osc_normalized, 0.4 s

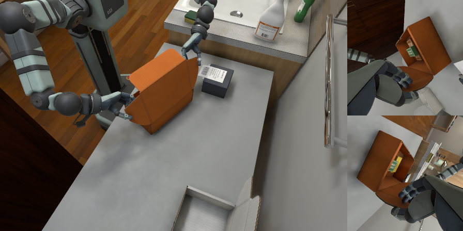R 505 -430 161, 85 14 -50, -24 96 -13, 21, tips 12 17 104, 18 52 105, 3 49 106, -11 60 102. L 598 -121 163, 63 -59 -50, 73 67 14, 17, tips 12 -19 105, 17 -48 106, 4 -48 106, -10 -57 102. Base. Camera 819 -721 773, -25 48 -84, 88 47 0

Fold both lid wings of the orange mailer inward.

[-0.060, 0.122, -0.009, 0.111, 0.004, -0.362, 0.55, 0.000, 0.000, 0.000, 0.000, -0.039, 0.001, 0.000, 0.014, -0.005, 0.000, 0.000, 0.000, -0.120, -0.066, -0.008, -0.090, 0.084, 0.372, 1.00, 0.014, -0.128, -0.042, -0.003, 0.065, -0.033, 0.001, 0.024, -0.017, 0.000, 0.016, -0.003, 0.000, 0.000, 0.000]
